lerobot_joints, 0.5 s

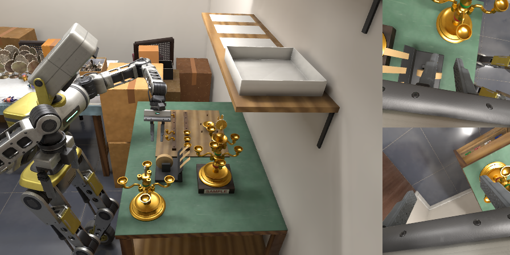R joints 156 73 -115 118 -54 115 -131, 280 -319 348, 0 0 -100, 0 100 0, 110. L joints 100 51 -90 112 -71 62 -18, 431 85 221, 12 -54 -83, -97 -22 0, 28. Torso joints 429. Base. Camera 735 -818 966, -14 80 -58, 98 21 5
{"right_j1.pos": 155.9, "right_j2.pos": 73.3, "right_j3.pos": -114.8, "right_j4.pos": 118.3, "right_j5.pos": -54.4, "right_j6.pos": 115.1, "right_j7.pos": -131.0, "right_grip.pos": 100, "left_j1.pos": 99.9, "left_j2.pos": 50.7, "left_j3.pos": -89.9, "left_j4.pos": 111.7, "left_j5.pos": -71.4, "left_j6.pos": 62.5, "left_j7.pos": -17.7, "left_grip.pos": 25, "t1.pos": 429.3, "forward.pos": 0.0, "left.pos": 0.0, "turn_left.pos": 0.0}

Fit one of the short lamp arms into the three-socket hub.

{"right_j1.pos": 155.9, "right_j2.pos": 73.2, "right_j3.pos": -114.8, "right_j4.pos": 118.2, "right_j5.pos": -54.4, "right_j6.pos": 115.1, "right_j7.pos": -130.9, "right_grip.pos": 100, "left_j1.pos": 101.7, "left_j2.pos": 74.6, "left_j3.pos": -92.2, "left_j4.pos": 124.6, "left_j5.pos": -83.6, "left_j6.pos": 67.4, "left_j7.pos": 3.2, "left_grip.pos": 25, "t1.pos": 429.3, "forward.pos": 0.0, "left.pos": 0.0, "turn_left.pos": 0.0}
